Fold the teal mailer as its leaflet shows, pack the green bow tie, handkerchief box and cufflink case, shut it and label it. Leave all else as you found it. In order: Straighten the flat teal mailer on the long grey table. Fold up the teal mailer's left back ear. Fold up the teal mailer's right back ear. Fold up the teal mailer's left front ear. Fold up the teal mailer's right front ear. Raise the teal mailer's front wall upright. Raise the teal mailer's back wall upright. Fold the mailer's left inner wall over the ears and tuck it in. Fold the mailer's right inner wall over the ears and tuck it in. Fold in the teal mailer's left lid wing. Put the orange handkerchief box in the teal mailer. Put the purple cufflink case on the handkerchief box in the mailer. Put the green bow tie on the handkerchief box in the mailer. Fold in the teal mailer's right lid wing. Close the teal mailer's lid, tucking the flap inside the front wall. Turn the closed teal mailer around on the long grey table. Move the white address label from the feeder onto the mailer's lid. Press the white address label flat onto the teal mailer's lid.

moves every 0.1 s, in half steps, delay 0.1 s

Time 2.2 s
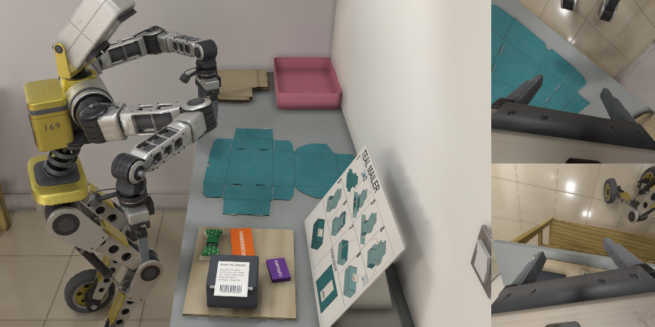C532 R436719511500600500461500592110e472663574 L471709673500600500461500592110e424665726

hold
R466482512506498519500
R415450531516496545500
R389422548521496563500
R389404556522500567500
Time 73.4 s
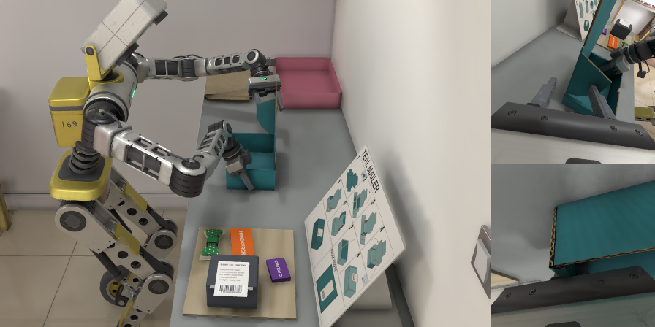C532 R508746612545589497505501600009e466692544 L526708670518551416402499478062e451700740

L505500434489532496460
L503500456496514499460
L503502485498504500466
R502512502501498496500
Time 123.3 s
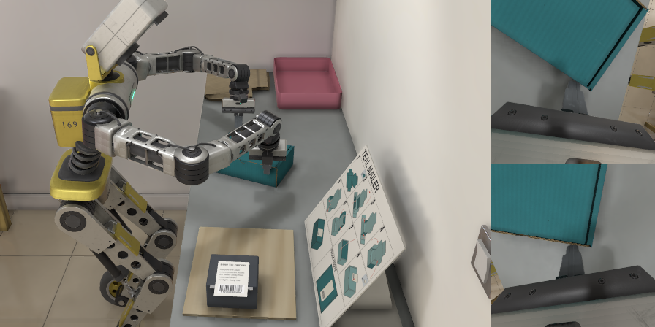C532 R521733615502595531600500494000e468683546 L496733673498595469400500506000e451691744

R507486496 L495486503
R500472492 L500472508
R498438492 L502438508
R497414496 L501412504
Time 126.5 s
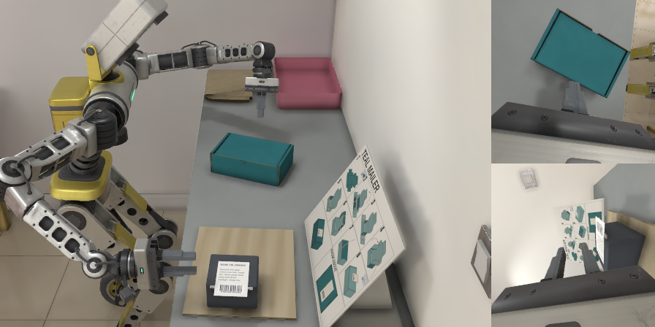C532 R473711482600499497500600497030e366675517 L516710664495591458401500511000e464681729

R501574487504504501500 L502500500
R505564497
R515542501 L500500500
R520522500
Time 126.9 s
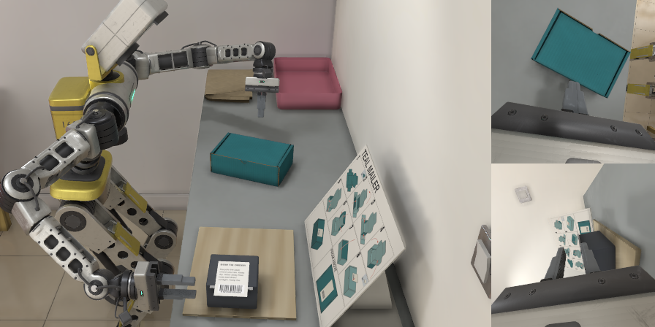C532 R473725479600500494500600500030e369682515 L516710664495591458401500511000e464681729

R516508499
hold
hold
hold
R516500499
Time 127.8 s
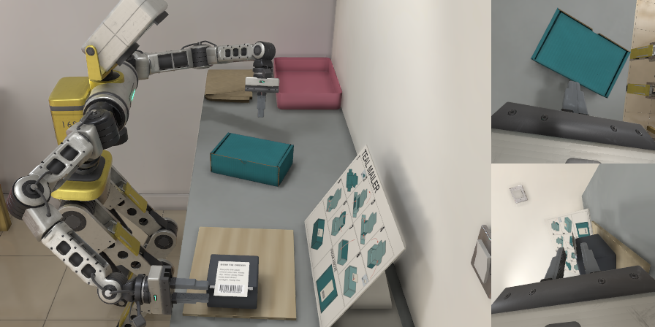C532 R481727479600500494500600500030e376685513 L516711664495591458401500511000e464681729

R528500498
R518500500
hold
R500500500
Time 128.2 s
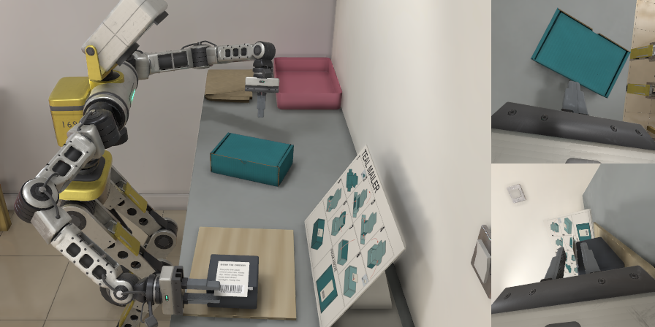C532 R487727478600500494500600500030e381686511 L516711664495591458401500511000e464681729

R500500500500500500470
R500500500
hold
hold
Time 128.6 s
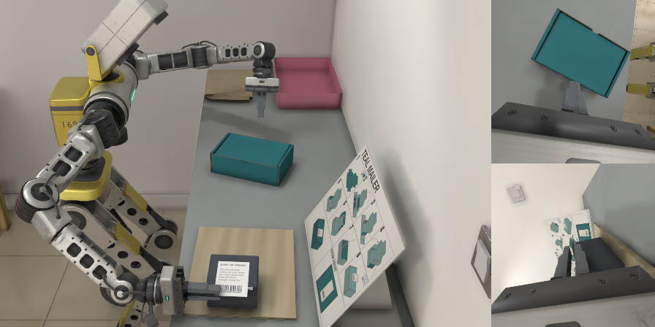C532 R487727478600500494500600500000e381686511 L516710664495591458401500511000e464681729

hold
hold
R500498500
R500488500
R500478500
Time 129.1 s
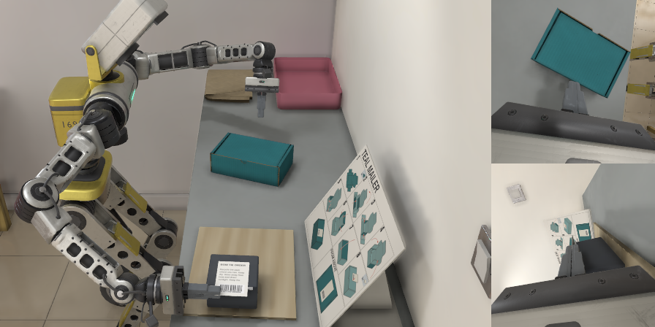C532 R487726478600500494500600500000e381686511 L516710664495591458401500511000e464681729

R500472498
R499470494
R498466492
R500460490
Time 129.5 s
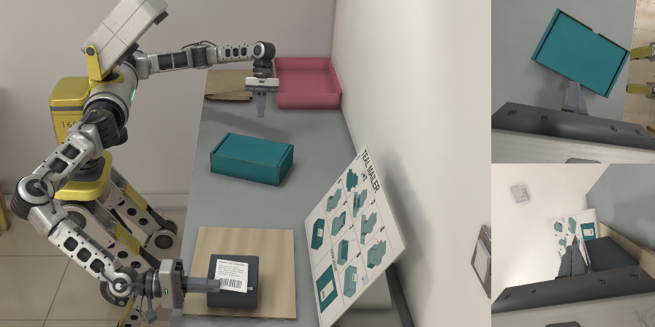C532 R487720478600500494500600500000e378684512 L516710664495591458401500511000e464681729

R501458485
R499462484
R498476488
hold
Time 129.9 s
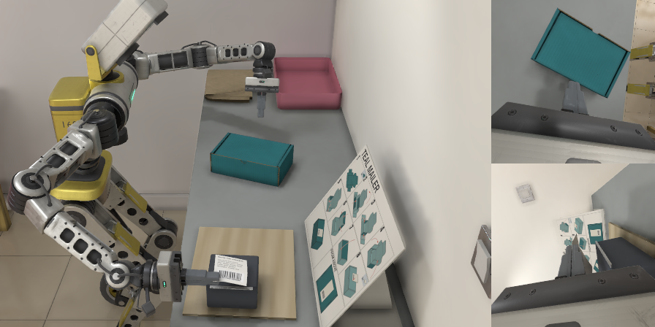C532 R487712475600500494500600500000e377680512 L516711664495591458401500511000e464681729

hold
hold
hold
R518500547500504502500
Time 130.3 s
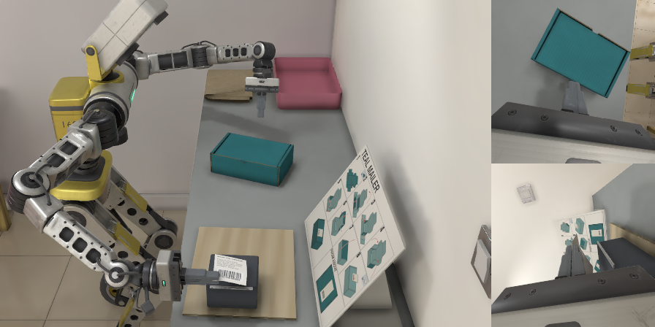C532 R487712475600500494500600500000e377679512 L516710664495591458401500511000e464681729

R536500593501506506500
R537498599502506508500
R528498578502504508500
R524500568502504508500
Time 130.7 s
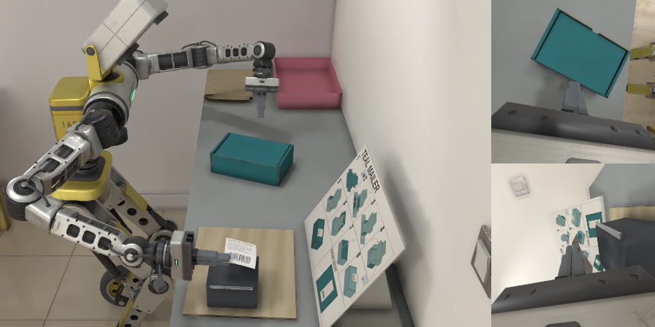C532 R492712489599504490496600501000e373686514 L516711665495591458401500511000e464681729

R525500572501502506500
R526500576501502506500e513620542
R528500574501504506500e527602539
R531500579502504508500e538584535
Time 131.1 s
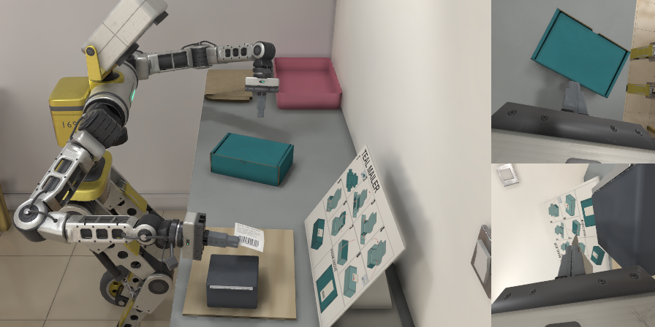C532 R498712504599509488492600502000e372708522 L516711664495591458401500511000e464681729

R537500599502504510500e552566524
R536498593502506510500e549518492
R523496561501506506500e530440447
R514498536501504504500e522378418
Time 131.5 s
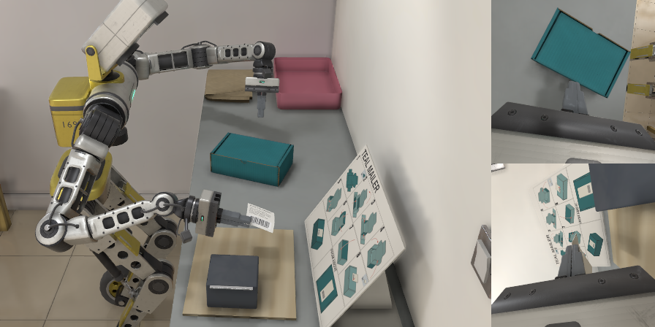C532 R505712523598515484485599504000e382722526 L516711665495591458401500511000e464681729

R512502536e532380430
R514500538e542414455
R513498534502500502500e545434470
R513498532503502504500e548440476
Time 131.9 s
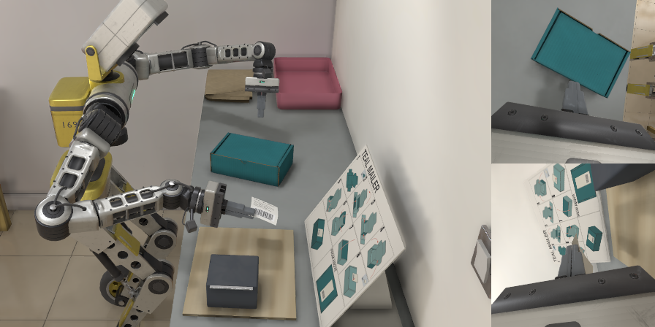C532 R508711531597517483484599504000e388700512 L516711664495591458401500511000e464681729

R515500542501502504500e565432478
R522500567501504506500e609406483
R529498588502506508500e651392499
R528498606502506508500e666410523
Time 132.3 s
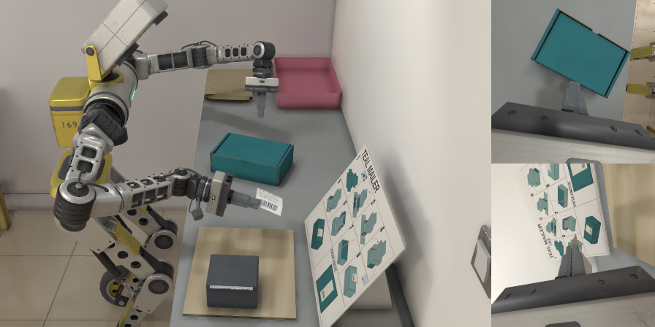C532 R512711544596520481480598506000e404684507 L516710664495591458401500511000e464681729

R524500617502506510500e668440553
R518502627504506511500e665450576
R512498626502508512500
R503496624502508510500
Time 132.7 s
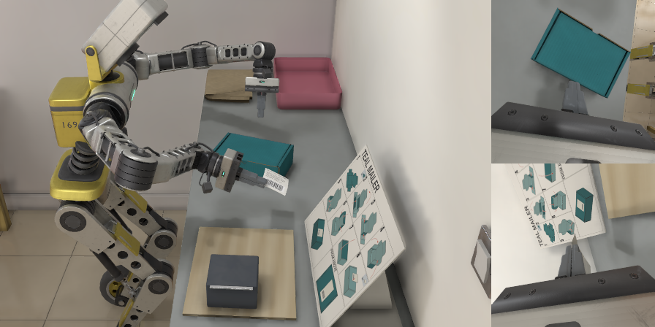C532 R516711566594527477475596509000e439668517 L516711664495591458401500511000e464681729

R497498623502506510500
R489498623502506510500e595490621
R483498624502506512500e580494628
R477498623502506512500e565502625
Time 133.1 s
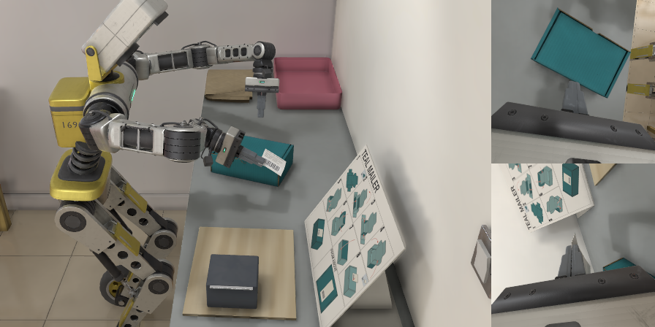C532 R515711595589535472467594512000e464664540 L516711664495591458401500512000e464681729

R472500622502506512500e549486637
R472500620502506510500e530458645
R473498616502506510500e508442645 L499502496
R478506588502504508500e495454613 L500504469
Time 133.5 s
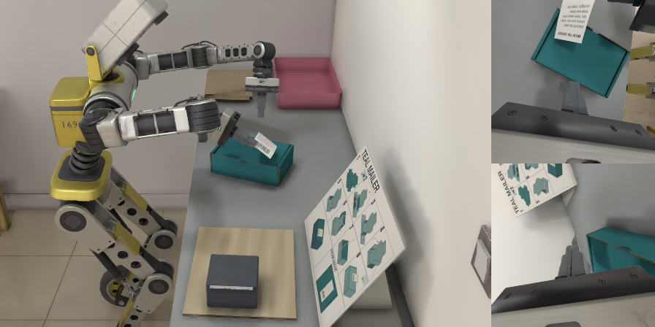C532 R510710621585542468461591516000e475660569 L516711664495591458401500511000e464681729

R485514556501502504500e492472577 L501510434
R493530526e494490550 L503512416
R498542511500500502500e500506529 L501514414
R500546502 L501512416
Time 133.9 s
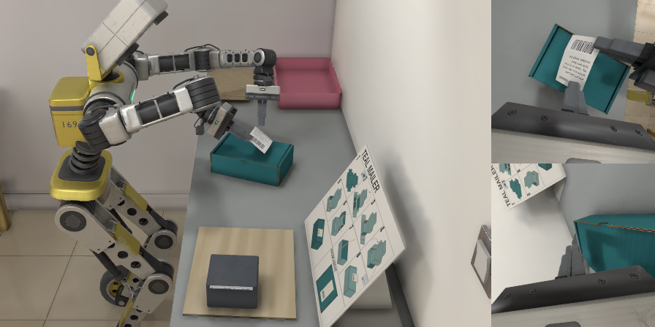C532 R507714632583545467459590517000e474654588 L516712653495591458401500512000e467682722

R500538500 L501512416
R500524500 L501512416
L500512420
L499508447
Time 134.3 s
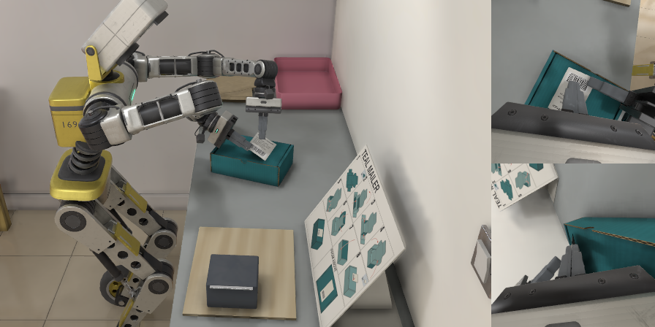C532 R507722632583545467458589517000e475658591 L516715633495591458401500512000e471682709

L500502480
hold
L500500502
L500502500
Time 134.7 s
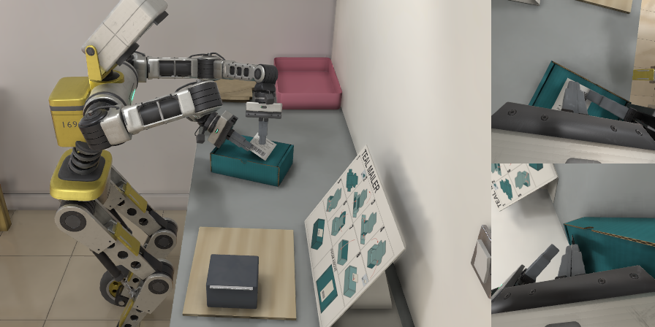C532 R507722632583545467458589517000e475658591 L516716628495591458401500511000e472682704

R496500501 L500516500
R492500502 L500532500
L500540502
R496500503 L500540500
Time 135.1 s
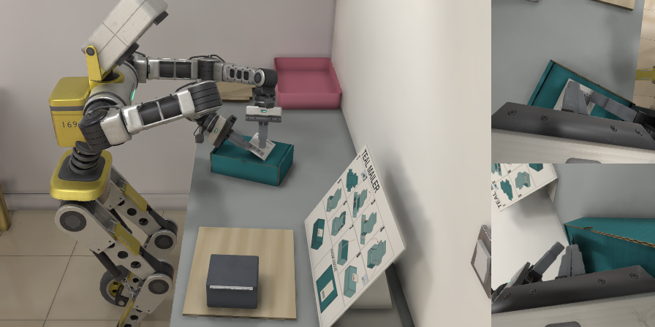C532 R506722632583545467458589517000e475658591 L516719628495591458401500512000e472684704

L500538500
R500500500500500500514 L500534500e498512502
L500522500e499502504
L500508500e500498502
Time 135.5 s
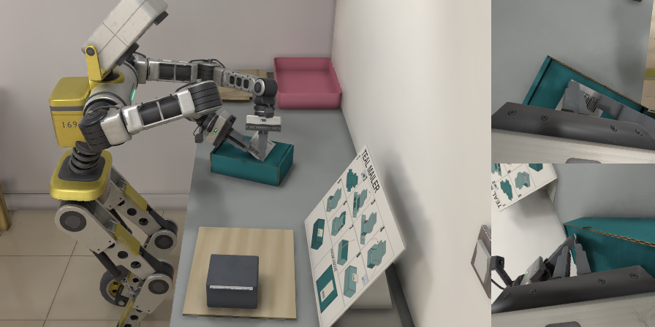C532 R506722633583546467458589517011e475658591 L516727628495591458401500512000e472688705

Le500500500
R498498500
R487492505e493482514
R474486512e487468525 L500500500
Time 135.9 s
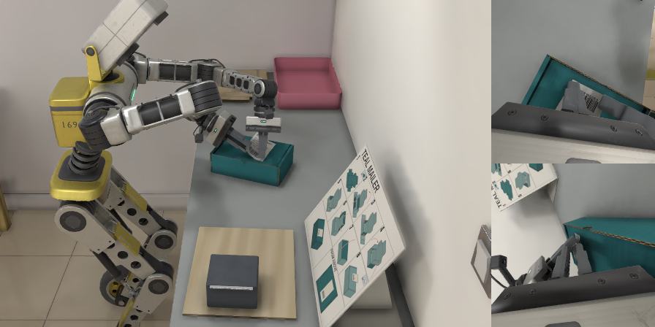C532 R506721633583546467458589517014e475658591 L516728628495591458401500511000e472688705

R464478516e482458530
R461474516e478458533
R457466517e476458530
R455462518e470452531 L500498500
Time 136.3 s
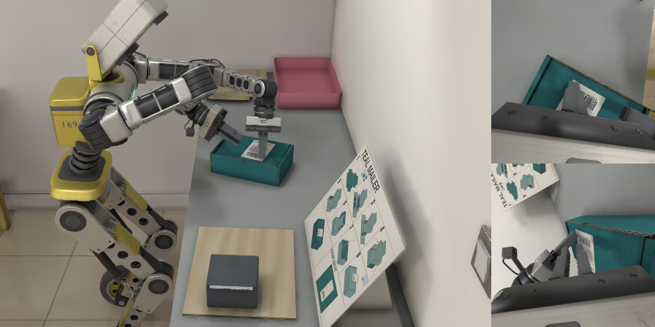C532 R499717635583545467458589517014e471650597 L516728628495591458401500511000e471688705

R469472510e476464521 L500482502
R489488504 L499464506500500500526
L493468526
L485480548
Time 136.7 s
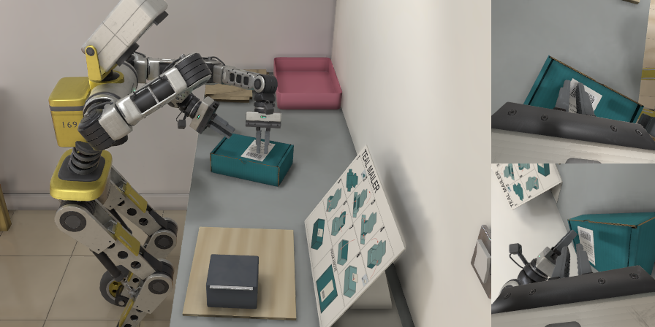C532 R492712638583545467458589517014e466643602 L516725629495591458401500512013e472686705

L486492552
L490502539
L494516522
L498528511
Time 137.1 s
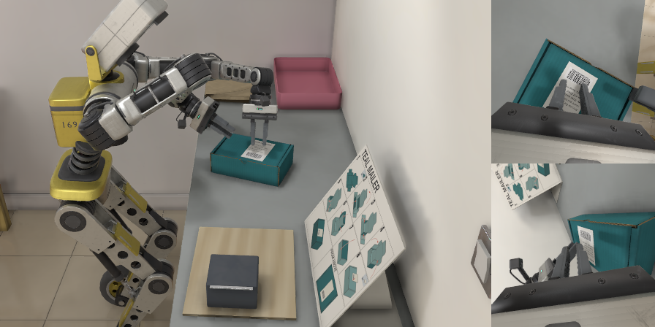C532 R493712638583546467458589517014e466643602 L514723639495591458401500511026e469686714

L498538502
L500542500
L500530500
L500518502
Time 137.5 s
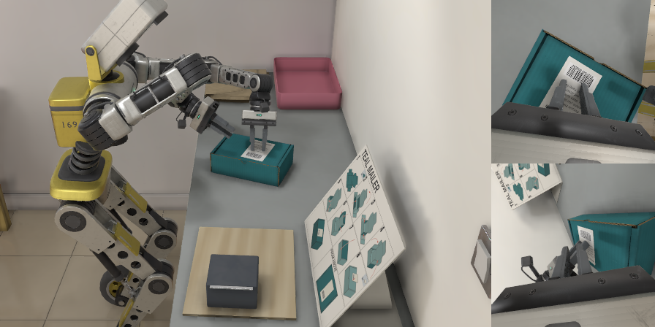C532 R493712638583545467458589517014e467643602 L513728639495590458401500512026e468690716

L500498502
L501474504
L507462515
L512466530
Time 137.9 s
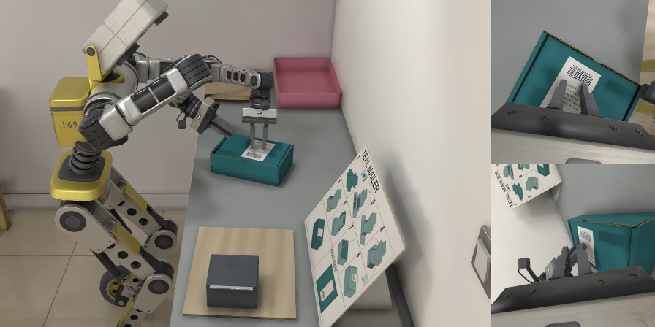C532 R493712638583546467458589517014e467643602 L514725640495591458401500512026e469689716

L514486540
L516496539
L512512528
L505528513e496506509
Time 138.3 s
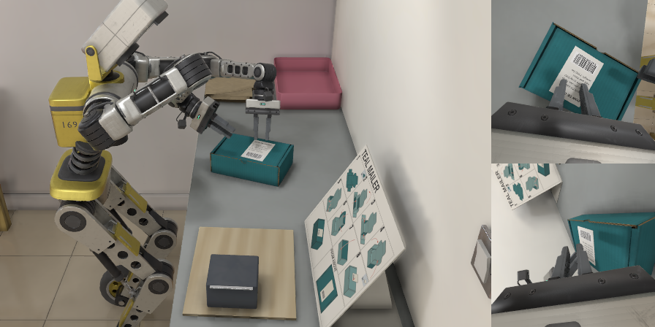C532 R493712638583545467458589517014e466643602 L517723648495591458401500511026e468687719

L501540504
L500540500
L500530500
hold
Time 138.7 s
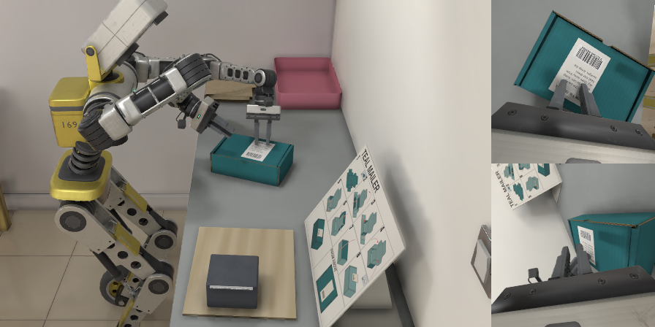C532 R492711638583545467458589517014e466643602 L517728649496590457401501512026e467689720

hold
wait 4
R504502501
hold
hold
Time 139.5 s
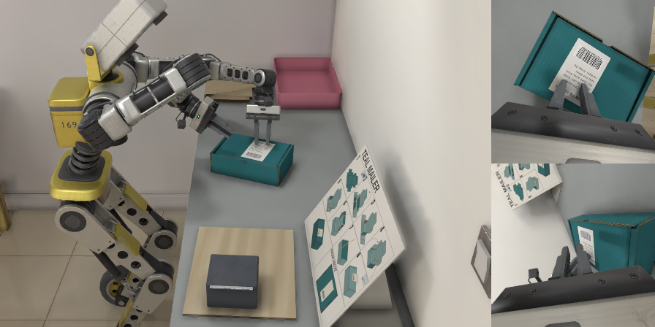C532 R492712638583545467458589517014e467643602 L517728649496590457401501512026e467690720

hold
R500484482 L491506475
R499468465500500500514e485460468 L480490451
R497460458e473442467 L474474434
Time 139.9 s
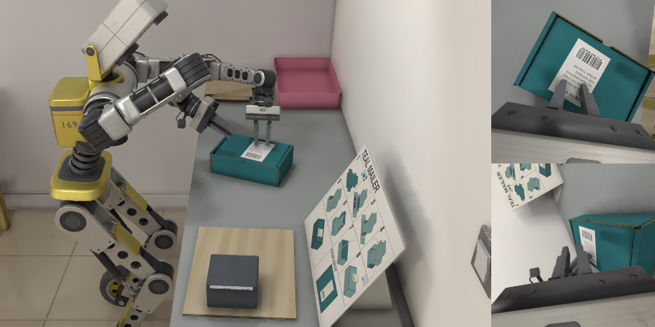C532 R493710636583545467458589517014e466643600 L516728646495591458401500511026e467689720

R493458458500500500516e469440468 L475460440
R494458460e473452461 L481466459
R496460460500500500528e480464453 L490474482500500500540
R496460460 L498476511500500500540
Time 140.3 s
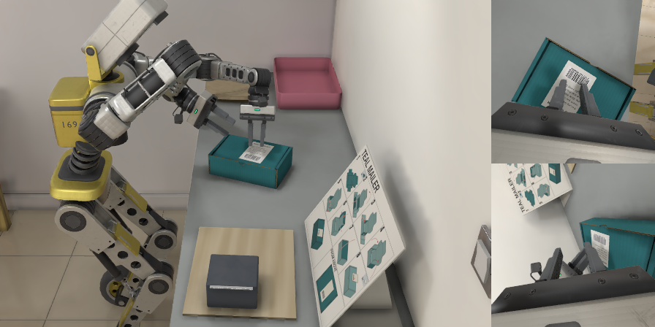C532 R491701627583545467458589517057e461631592 L511721635495591458401500511026e470686714

R496462462 L505472536500500500540
R497476476 L513462573498500500521
L519452602
L521446618
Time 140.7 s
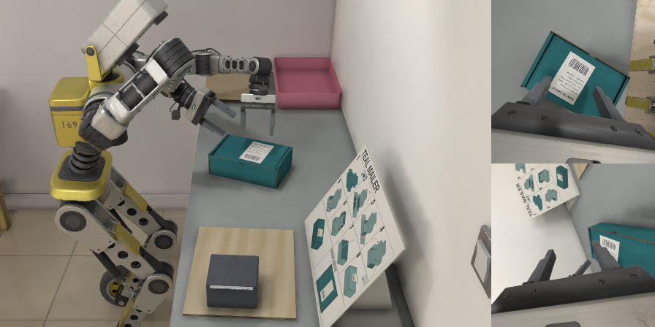C532 R491694620583546467458589517070e457626582 L513714646495591458401500511080e468684718

L519448609
L512466567
L505490523
hold
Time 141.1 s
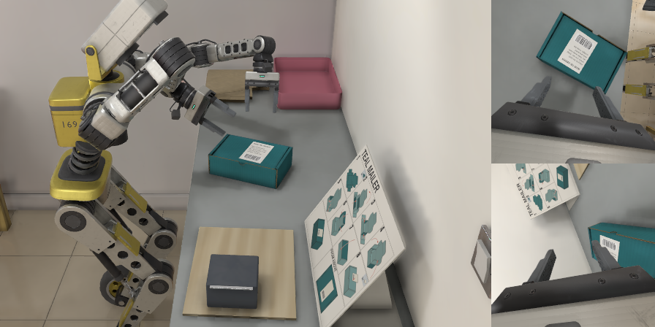C532 R491694621583545467458589517070e457626582 L516705664495590457401500511080e464680728

hold
hold
L500500500
hold
R498500500
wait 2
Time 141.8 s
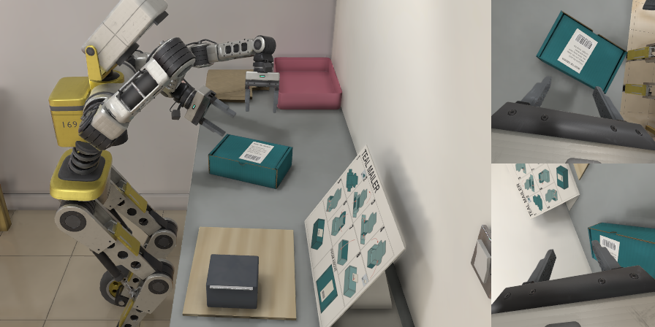C532 R491694620583545467458589517070e457626582 L516705664495590458401500511080e464680728

hold
hold
hold
hold
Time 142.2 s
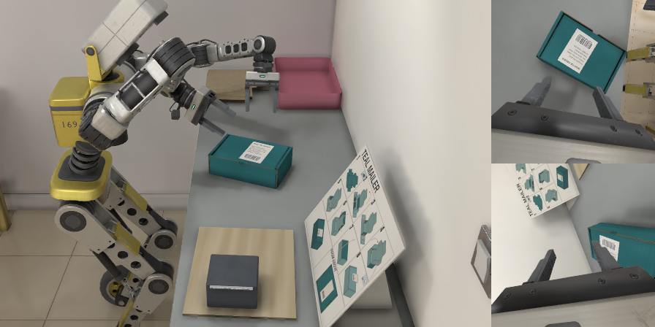C532 R490694621583545467458589517070e457626582 L516705664495590458401500511080e464680728

hold
hold
hold
hold
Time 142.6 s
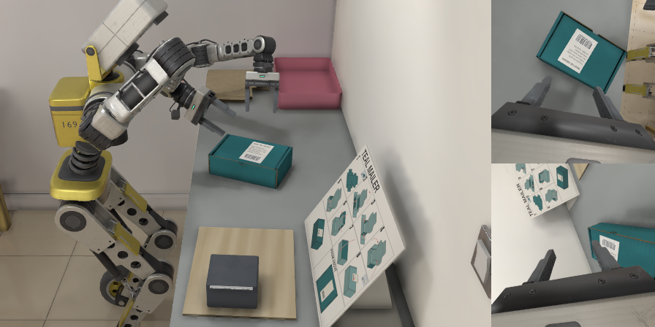C532 R490694621583545467458589517070e457626582 L516705664495590458401500511080e464680728

done
